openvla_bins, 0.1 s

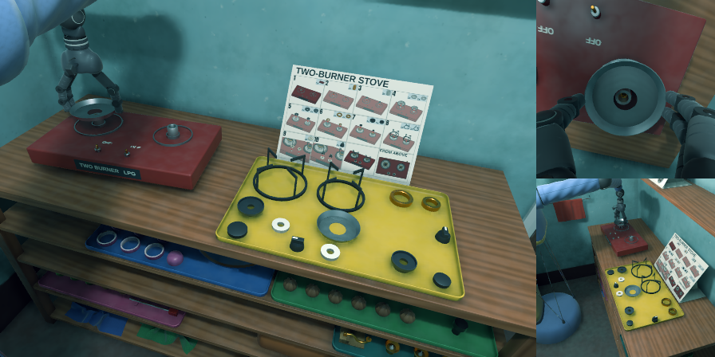R -539 -226 1116, -6 79 61, -100 -7 0, 129, tips 0 -78 177, 15 74 178, -15 74 178. Base. Camera 677, 5 -79 -61

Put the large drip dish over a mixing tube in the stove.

129 132 131 128 128 128 191 128 128 128 128 128 128 128 128 128 128 128 128
